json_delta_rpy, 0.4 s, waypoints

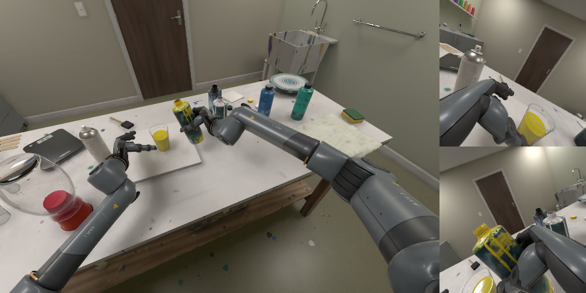R 708 77 1062, 27 84 -47, 96 -27 8, 56, tips 17 0 124, 26 72 125, 6 74 125, -15 76 121. L 651 251 1017, 71 -54 -44, -61 -79 -2, 96, tips 17 13 122, 29 -104 124, 6 -107 124, -18 -107 121. Camera 131 -6 1495, 70 -5 -71, -7 -100 0

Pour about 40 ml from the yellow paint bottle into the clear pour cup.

{"right": {"position": {"x": -3.0, "y": -10.2, "z": -7.4}, "rotation": {"roll": 15.0, "pitch": -0.5, "yaw": -1.0}, "grip": 0.43, "thumb": {"thumb_x": 2.0, "thumb_y": 16.0, "thumb_z": 1.0}, "index": {"index_x": -1.0, "index_y": -11.7, "index_z": -2.3}, "middle": {"middle_x": 0.0, "middle_y": -6.8, "middle_z": -1.4}, "ring": {"ring_x": 0.0, "ring_y": -4.1, "ring_z": -1.2}}, "left": {"position": {"x": -1.5, "y": 1.0, "z": 1.0}, "thumb": {"thumb_x": 0.2, "thumb_y": 0.4, "thumb_z": 0.3}, "index": {"index_x": 0.3, "index_y": -1.9, "index_z": 0.0}, "middle": {"middle_x": 0.0, "middle_y": -0.2, "middle_z": 0.0}, "ring": {"ring_x": 0.1, "ring_y": 0.1, "ring_z": 0.1}}}
